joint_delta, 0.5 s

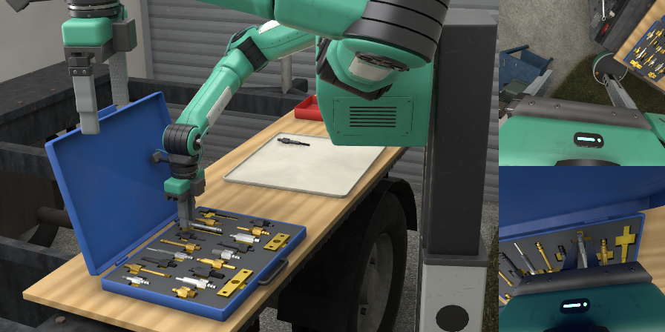R joints 63 38 -100 104 -120 70 -87, 481 -155 44, 1 -1 -100, -33 -94 0, 16. L joints 24 111 -7 107 114 -101 13, 389 560 550, 0 0 -100, 0 -100 0, 110. Torso joints 861. Base. Camera 64 1437 827, 15 -92 -37, -99 -15 -4

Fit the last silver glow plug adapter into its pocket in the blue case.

R496497499493498495498484 B500500500
